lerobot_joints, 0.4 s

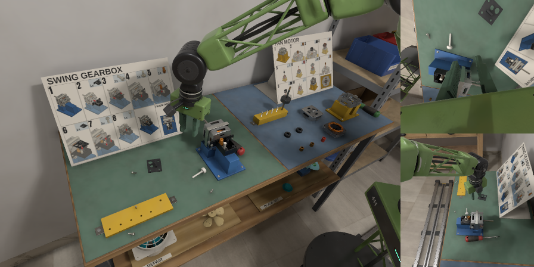R joints 3 35 92 0 54 107, 885 -40 151, -1 0 -100, 94 -34 -1, 34. Torso joints 562. Base. Camera 794 536 680, 7 -74 -67, -98 -16 8
{"j1.pos": 2.8, "j2.pos": 34.8, "j3.pos": 92.1, "j4.pos": 0.2, "j5.pos": 53.6, "j6.pos": 106.8, "grip.pos": 32, "t1.pos": 561.6, "forward.pos": 0.0, "left.pos": 0.0, "turn_left.pos": 0.0}

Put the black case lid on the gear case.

{"j1.pos": 1.2, "j2.pos": 42.2, "j3.pos": 86.8, "j4.pos": -0.2, "j5.pos": 51.0, "j6.pos": 143.1, "grip.pos": 32, "t1.pos": 561.6, "forward.pos": 0.0, "left.pos": 0.0, "turn_left.pos": 0.0}
